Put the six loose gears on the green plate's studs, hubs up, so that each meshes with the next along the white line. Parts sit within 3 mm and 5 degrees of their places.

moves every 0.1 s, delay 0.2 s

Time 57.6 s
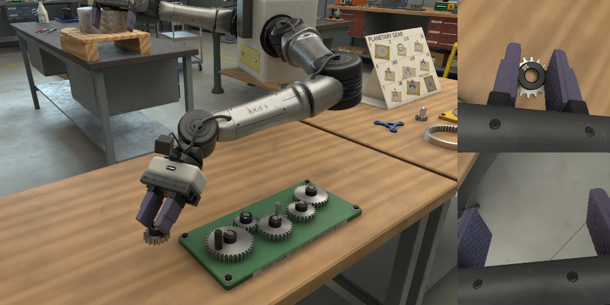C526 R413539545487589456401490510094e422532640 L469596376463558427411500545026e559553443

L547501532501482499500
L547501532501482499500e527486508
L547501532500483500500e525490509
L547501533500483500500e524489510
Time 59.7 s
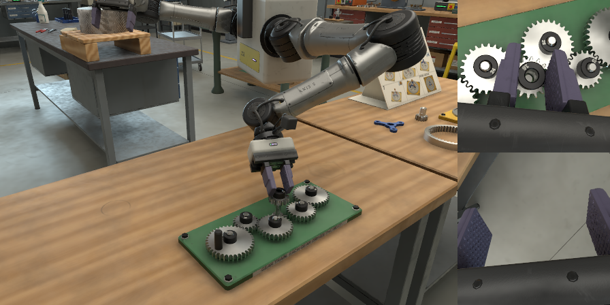C526 R413539545487589457401490510094e422532640 L526605415516558420402500481026e588536453

L500506500
L500505500
L500506500
L500506500
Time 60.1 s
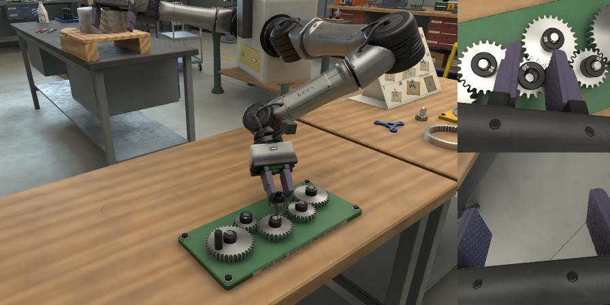C526 R413539545487589457401490510094e422532640 L526607415516558420402500481026e587536452

L500506500
L500505500
L500505500
L500505500
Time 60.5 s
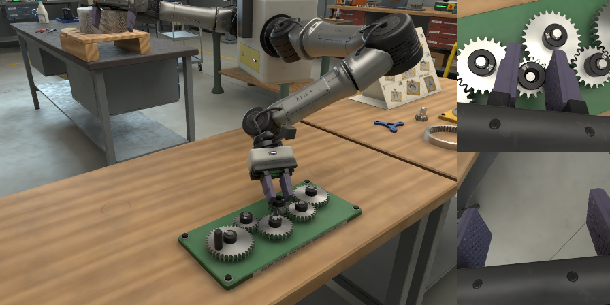C526 R413539545487589457401490510094e422532640 L526610415516558420402500480026e586537451

L500506500
L500506500
L500504500
L500502500
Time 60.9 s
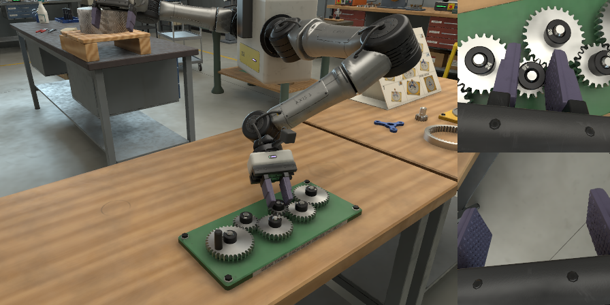C526 R413539545487589457401490510094e422532640 L526612415516558420402500480026e585538451

hold
hold
L500501500
L500500500500500500512
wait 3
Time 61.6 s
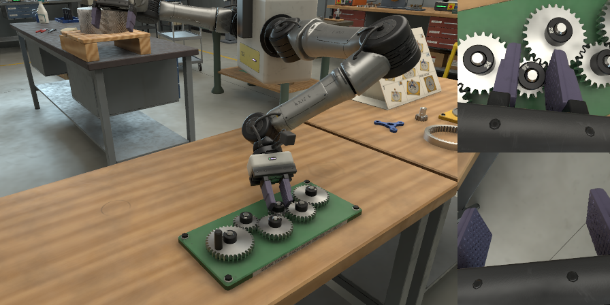C526 R413539545487589457401490510094e422532640 L526613415516558420402500480026e585538451

hold
hold
L500499500
L500493500e506502503
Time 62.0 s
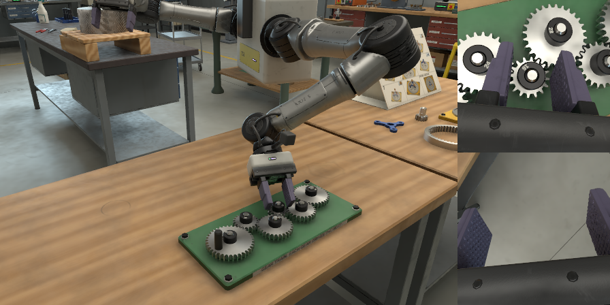C526 R413539545487589457401490510094e422532640 L526613415516558420402500480038e585538451

L500484500e510498505
L501472500
L500462500500500500532
L499458504
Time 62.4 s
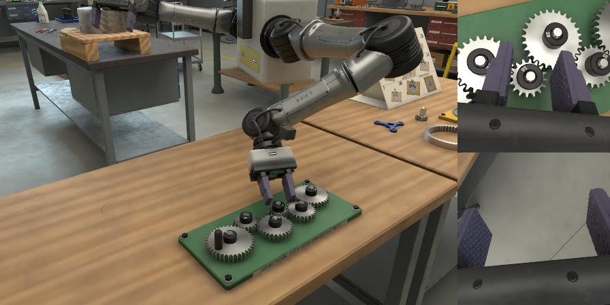C526 R413539545487589456401490510094e422532639 L526606415516558420402500480038e588537453

L498458509
L498465513
L497472514
L497481512
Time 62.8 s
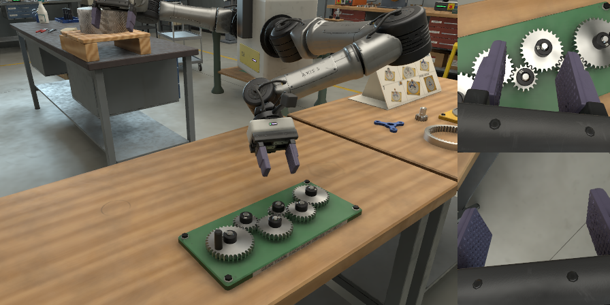C526 R413539545487589457401490510094e422532639 L526590418516558420402500481059e594532456

L497488509
L499495505
Le501504500
hold
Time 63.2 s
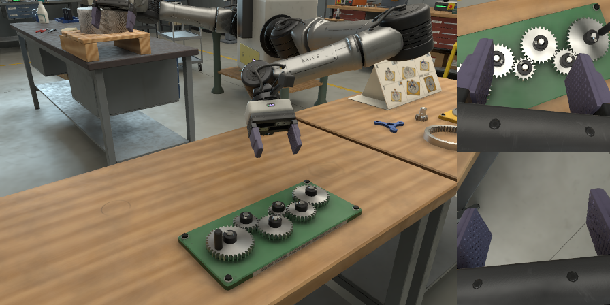C526 R413539545487589457401490510094e422532639 L525584422516558420402500480070e595532457

hold
L500500500
hold
hold
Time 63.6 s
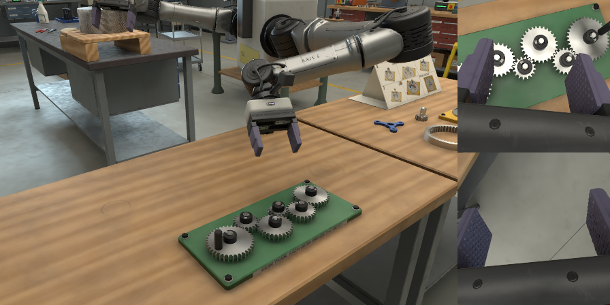C526 R413539545487589457401490510094e422532639 L525584422516558420402500480070e595533457

hold
hold
hold
hold
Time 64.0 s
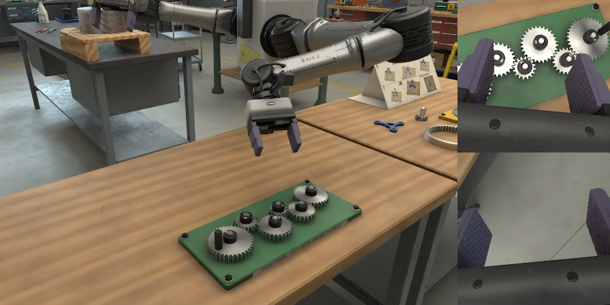C526 R413539545487589457401490510094e422532640 L525584422516558420402500480070e595533457

hold
hold
hold
hold
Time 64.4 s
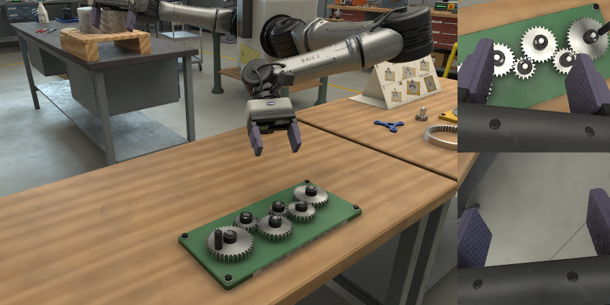C526 R413539545487589457401490510094e422532640 L525584422516558420402500480070e595533457

done
